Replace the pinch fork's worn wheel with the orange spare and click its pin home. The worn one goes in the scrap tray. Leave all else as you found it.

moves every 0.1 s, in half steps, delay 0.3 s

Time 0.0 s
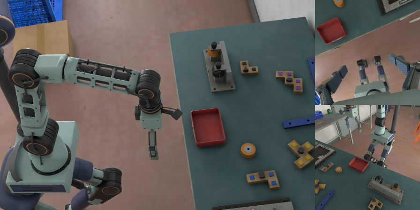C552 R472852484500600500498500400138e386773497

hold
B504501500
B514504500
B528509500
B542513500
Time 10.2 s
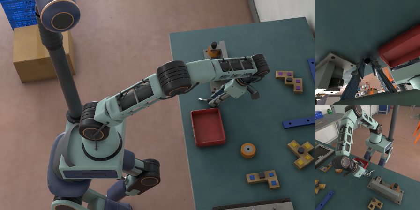C552 R525899559449585516470500404023e490807510

hold
R500482500498496493504
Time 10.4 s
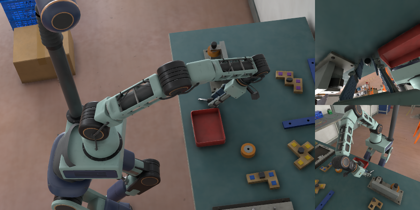C552 R525899559449585516470500404034e490807510

R502462501498492489512
R502440501496486482500
R502432501496482477510
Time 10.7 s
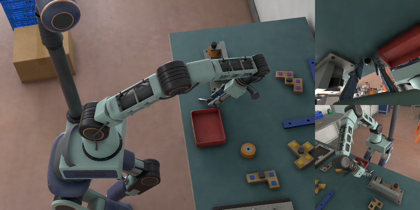C552 R525899559449585516470500404033e490807510

R501430509494482475500
R504436518494480475509
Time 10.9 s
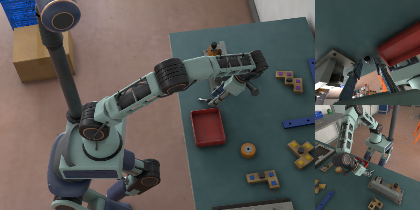C552 R525895559453587513473500404043e487803510

R507448534496480475500
R509464550499480474506
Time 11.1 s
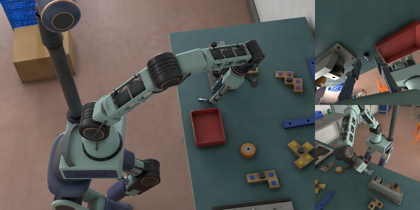C552 R526888559460591509480501402051e482797511

R512482571500480472500
R512494583500482472504
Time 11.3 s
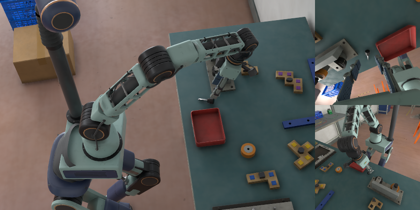C552 R526881561469595504487500401059e476792514

R514502584500484477500
R513504575501484479500
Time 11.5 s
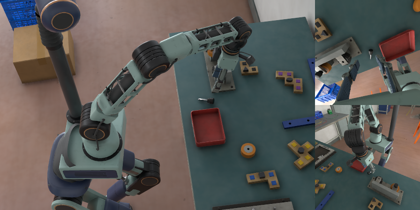C552 R527877566478597502495501400065e472790516

R509506552501488485500
R504502529501494492500e502504507
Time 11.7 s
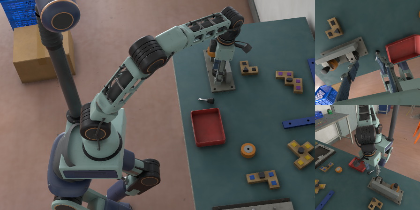C552 R528876575488599500502501400069e471789520

R502500511
R501500503501500498500
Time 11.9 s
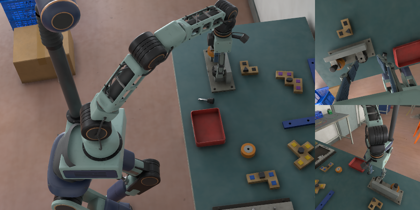C552 R530876584496600500508500400069e471789524

hold
hold
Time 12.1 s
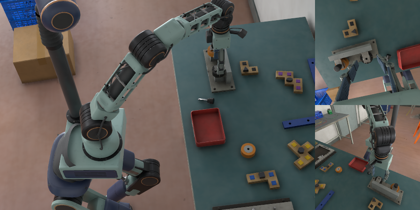C552 R530877587499600500511500401069e471790526

hold
hold
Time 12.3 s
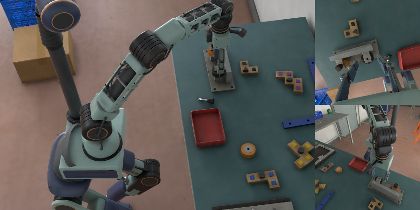C552 R530877588500600500511500401069e471790526

R498516499
R498532499500500500495
R501542498
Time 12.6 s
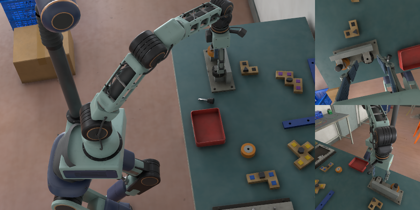C552 R530877588500600500511500401069e471790526

R501542498500500500494
R500532500
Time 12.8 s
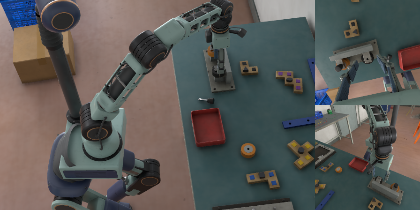C552 R530878588500600500511500401069e471790526

R499518502
R498508499
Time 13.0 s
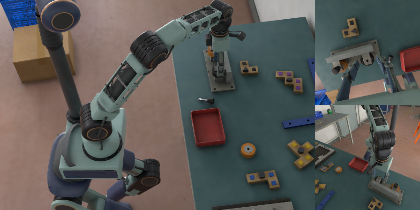C552 R530882587500600500511500401064e472791526

hold
R500500500
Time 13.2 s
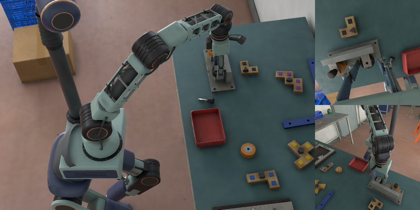C552 R530886587500600500511500401061e473792526

R500500500500500500460
R500500500500500500460
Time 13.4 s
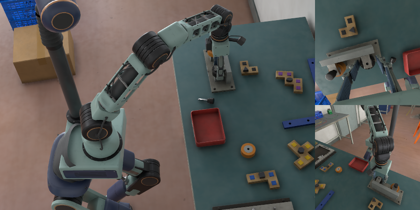C552 R530887587500600500511500401061e473792526

R500500500500500500460
R500500500500500500460
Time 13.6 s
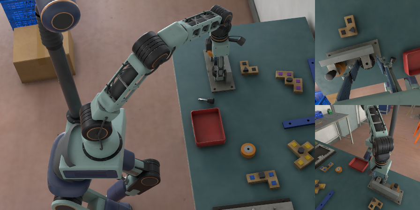C552 R530887587500600500511500401061e473792526

R500500500500500500490
R500500500500500500490
